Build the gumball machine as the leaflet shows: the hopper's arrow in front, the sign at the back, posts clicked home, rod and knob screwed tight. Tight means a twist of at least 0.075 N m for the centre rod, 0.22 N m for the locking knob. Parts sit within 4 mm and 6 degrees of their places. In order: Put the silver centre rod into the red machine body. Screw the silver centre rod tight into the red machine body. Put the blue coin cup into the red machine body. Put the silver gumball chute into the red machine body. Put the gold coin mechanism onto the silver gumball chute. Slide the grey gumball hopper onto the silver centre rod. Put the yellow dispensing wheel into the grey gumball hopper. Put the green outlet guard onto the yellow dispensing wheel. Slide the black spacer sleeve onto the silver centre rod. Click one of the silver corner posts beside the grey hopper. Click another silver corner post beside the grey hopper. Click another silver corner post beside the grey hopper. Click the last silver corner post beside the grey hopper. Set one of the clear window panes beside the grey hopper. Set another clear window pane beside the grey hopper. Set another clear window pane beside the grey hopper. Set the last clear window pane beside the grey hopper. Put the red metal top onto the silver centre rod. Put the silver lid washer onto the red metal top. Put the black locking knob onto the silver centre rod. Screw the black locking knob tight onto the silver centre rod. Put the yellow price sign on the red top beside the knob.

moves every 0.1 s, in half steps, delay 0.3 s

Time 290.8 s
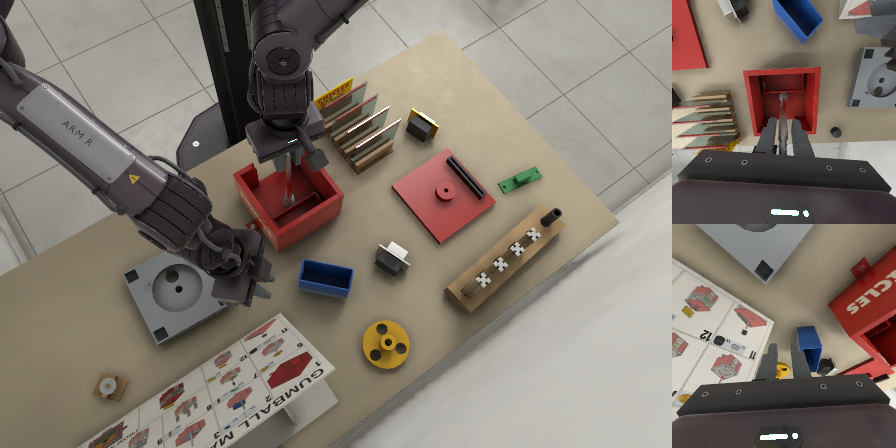C569 R485725301535593494519500598019e405631348 L492705351500600500411500454021e542585377

L502498501500390500500
L502500501500386500500
L501500503500386500500
L499498502500386500500
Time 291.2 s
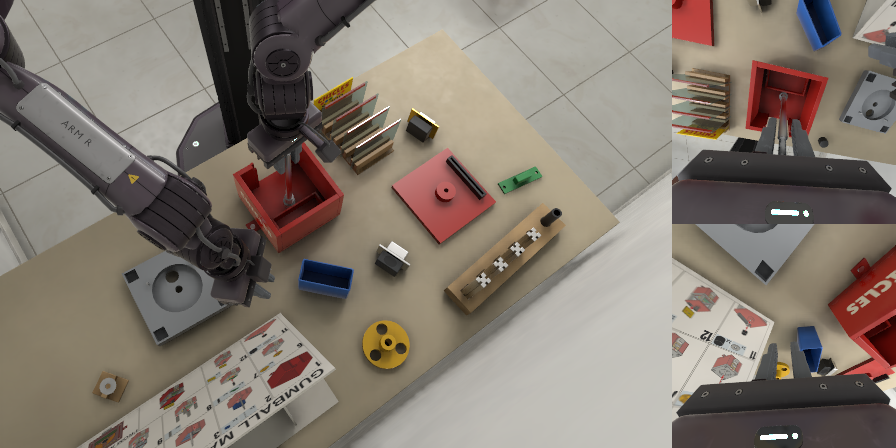C569 R485725301535593494519500598019e405631348 L492705351500600500442500418021e546590376

L498498503500386500500
L501500503500386500500e513526499
L501500503500388500500
L499498502500388500500
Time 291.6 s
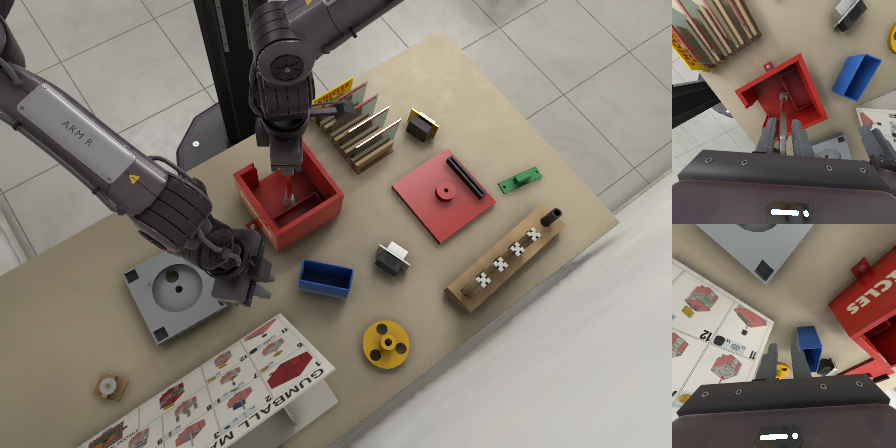C569 R485725301535593494519500598019e405631348 L492705350500600500526501403021e551597376

L499498502500386500500
L499500502500386500500
L501500503498386499500e506522499
L501498503501386498500
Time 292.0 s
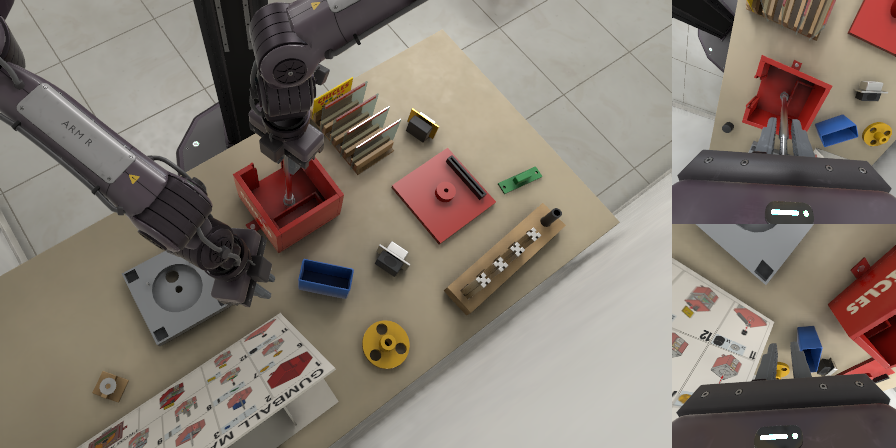C569 R485725301535593494519500598019e405631348 L492705350499600500590501457021e554603376

L499498502500388500500e497506498
L498500503500386500500e498498499
L498498503500386500500e498498499
L501500503500386500500e497502498
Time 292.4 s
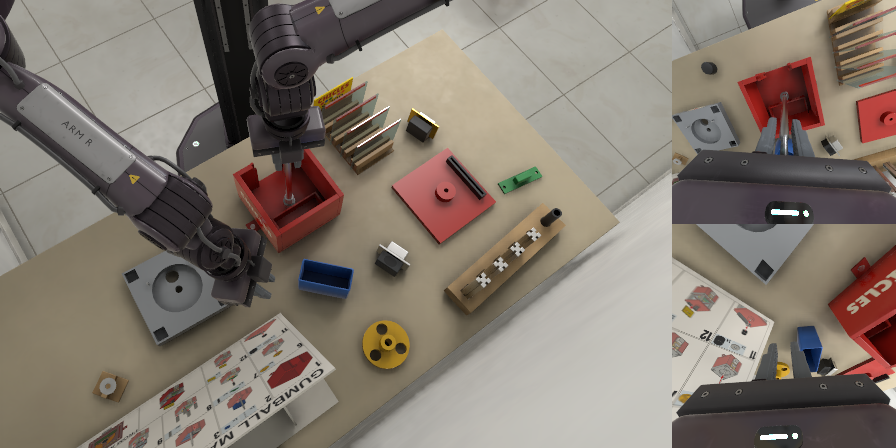C569 R485725301535593494519500598019e405631348 L493705350500600500591500542021e555607376

L501498503500388500500e497506498
L501498503500388500500e492498497
L499500502500386500500
L499498502500386500500e497500498
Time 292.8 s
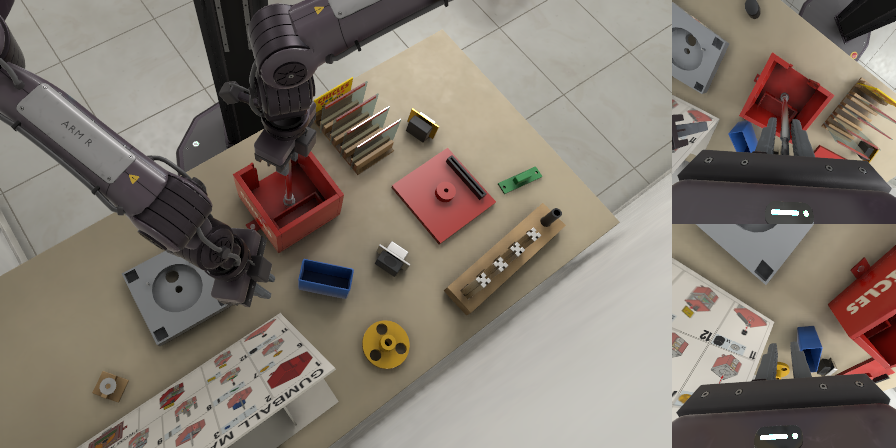C569 R485724301535593493519500598019e405631348 L493705350500600500526500597021e555607376

L501498503500386500500e498498499
L499498502500394500479e498498499
L499500504500434500500
hold
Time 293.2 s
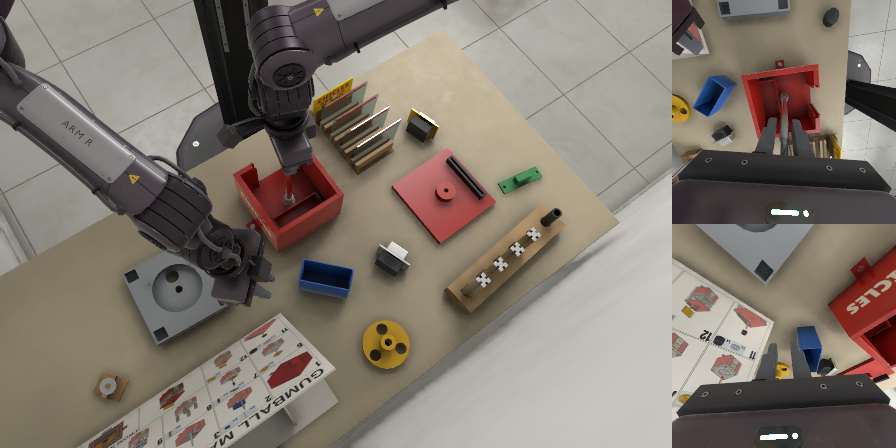C569 R485724301535593494519500598019e405631348 L493705350500600500443501582021e555607376

hold
L501500503500500500500
hold
hold
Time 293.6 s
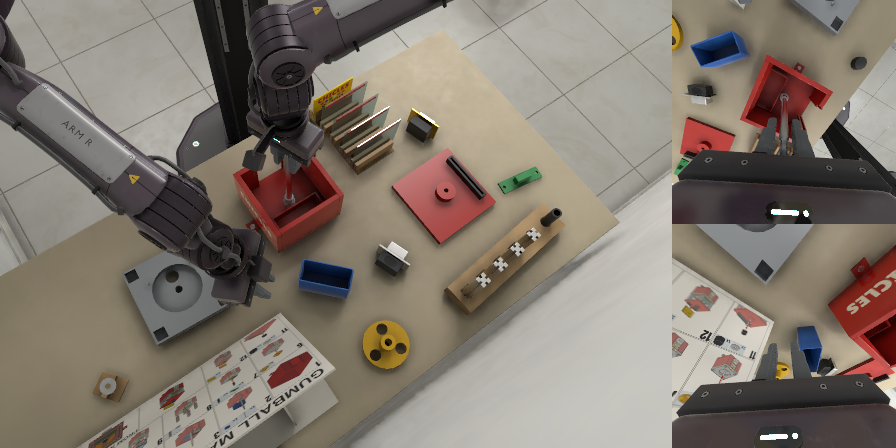C569 R485725301535593494519500598019e404631348 L492705351500600500415501553021e555607376

L499498502
hold
hold
hold
hold
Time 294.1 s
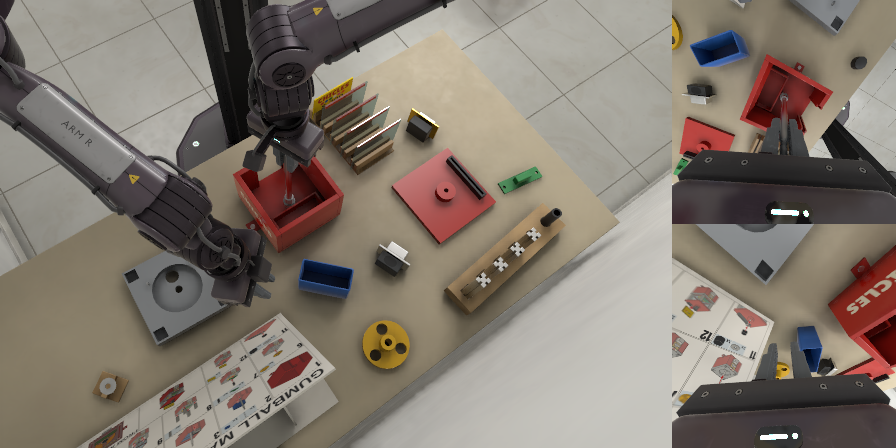C569 R485725301535593494519500598019e404631348 L492705351500600500415500553011e555607376

L499498502500548500500
L499498502500598500500e489478498
L499498502500612500500
L499498502500612500500e488470499
L500498500500614500500
L500498500498614499500
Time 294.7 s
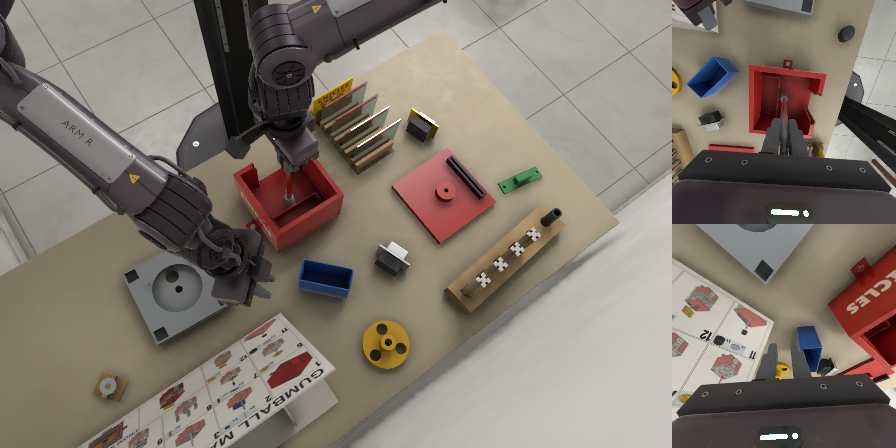C569 R485724301535593493519500598019e405631348 L492705351500600500459500591011e554603376

R499498502 L500498500498614499500e486472500
L500498500500614500500
L500498500500614500500e478470500
L500498500500614500500
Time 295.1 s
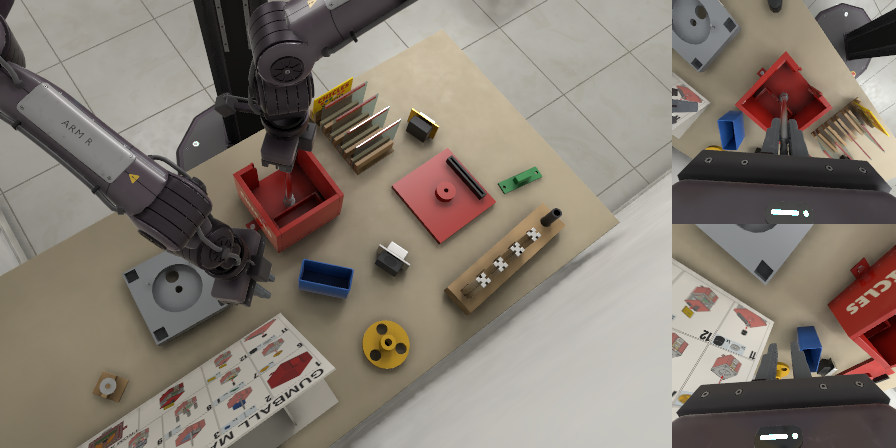C569 R485725301535593494519500598019e405632348 L492705351500600500543500590011e551597376

L498498499500614500500
L498498499500614500500e477472502
L498498499499612502500e487486501
L498498499500612500500e501504498
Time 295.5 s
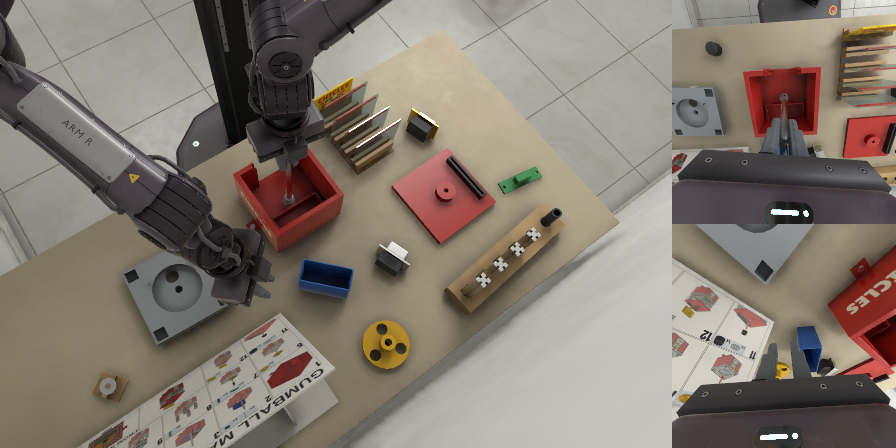C569 R485725301535593493519500598019e405632348 L493705351500600500597500525011e547591376

L498498499500614500500e501504498
L498498499500614500500e497502498
L498498499500614500500
L498498499500612500500e499504497
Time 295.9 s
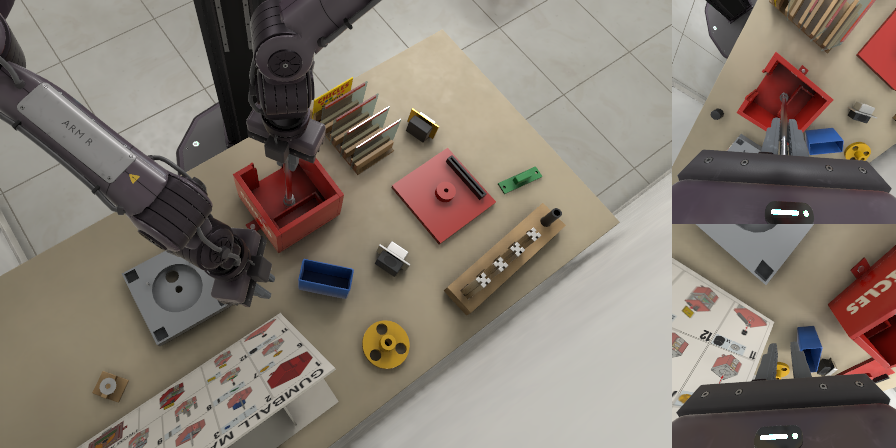C569 R485725301535593494519500598019e405632348 L493705351500600500581500442011e545589377

L497498501500614500500
L497498501500614500500e499506497
L497498501500614500500e502510497
L497498501500614500500e497504498
